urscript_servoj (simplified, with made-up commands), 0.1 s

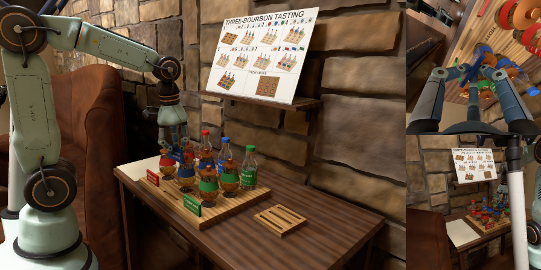R joints 15 -18 119 5 63 -17, 307 -70 187, 10 0 -99, 99 1 10, 3, tips 0 -15 146, 6 4 146, -5 4 146. Torso joints 157. Base. Camera -148 -773 486, 60 75 -29, 78 -63 -1
servoj([0.2628, -0.3112, 2.0705, 0.0828, 1.0960, -0.2986])
rq_move(249)
set_thumb([0.000, -0.015, 0.146])
set_index([0.006, 0.004, 0.146])
set_middle([-0.005, 0.004, 0.146])
set_torso([0.157])
set_base([0.000, 0.000, 0.0000])

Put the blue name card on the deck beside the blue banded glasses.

servoj([0.2389, -0.3146, 2.2099, 0.0849, 0.9667, -0.2752])
rq_move(255)
set_thumb([0.000, -0.005, 0.141])
set_index([-0.005, -0.003, 0.139])
set_middle([0.007, -0.004, 0.138])
